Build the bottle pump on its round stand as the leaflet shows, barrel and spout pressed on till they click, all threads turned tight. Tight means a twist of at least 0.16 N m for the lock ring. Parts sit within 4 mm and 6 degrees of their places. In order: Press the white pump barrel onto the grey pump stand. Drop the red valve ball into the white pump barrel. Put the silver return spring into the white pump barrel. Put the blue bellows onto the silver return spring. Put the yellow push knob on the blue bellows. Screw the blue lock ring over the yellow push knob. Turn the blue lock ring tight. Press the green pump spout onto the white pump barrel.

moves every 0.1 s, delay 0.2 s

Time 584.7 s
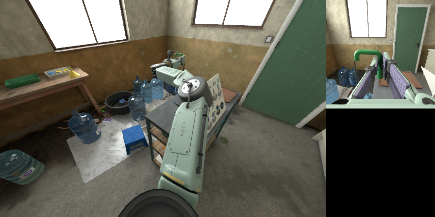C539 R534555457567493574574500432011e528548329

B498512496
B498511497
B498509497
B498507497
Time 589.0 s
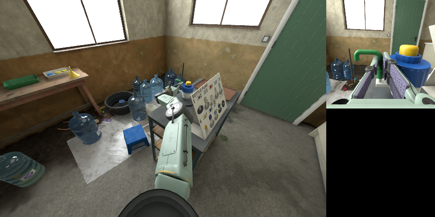C539 R539608463569493572572497430011e519580338

hold
hold
R500503500
R500506500499500500500
R500509500
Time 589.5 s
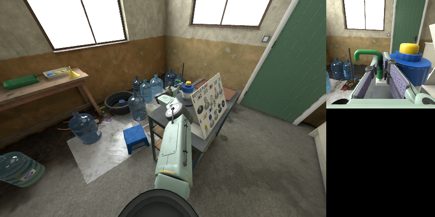C539 R539609463569493572572497430011e519581338

R500510500
R500510500
R500513500
R500513500499500500500
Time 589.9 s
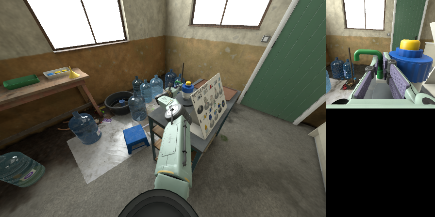C539 R539611463569493572572497430011e518583338

hold
R500511499
R500509499
hold
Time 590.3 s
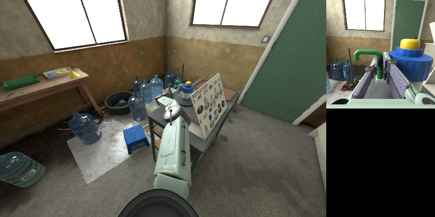C539 R539612463569491572572497430011e517584338

hold
R500504500
R500500500
R500499499
hold
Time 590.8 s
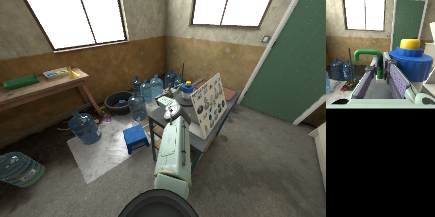C539 R539612463569492572572497430011e517583338

hold
R500498500
hold
hold
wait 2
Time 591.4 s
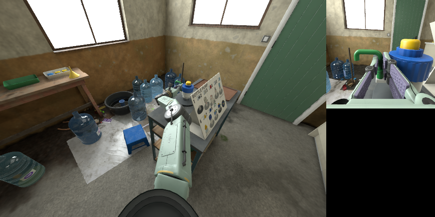C539 R539612463569493572572497430011e518583338

R499499500499500500510
R499500500499500500505
hold
R499502500
R498502498
R495501495
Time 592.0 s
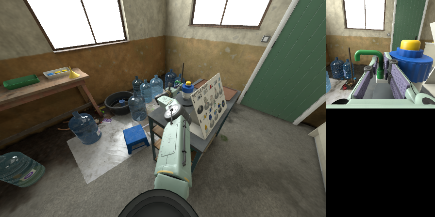C539 R538611463569493572572496430016e518582338

R492500491
R486500487
R475498479
R468495474e503478499
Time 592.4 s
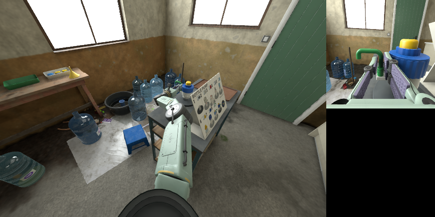C539 R536612461569493572572496430016e519581338

R477495482e499485500
R491498493
hold
R500501500
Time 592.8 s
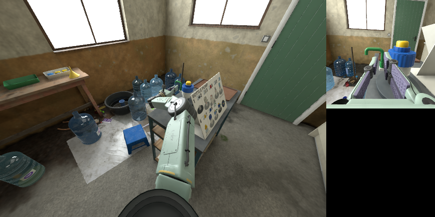C539 R526610453569493572572496431016e521573337

R497498498500500500540
R489489490500500500540
R481479481500500500540
R477474475500500500540
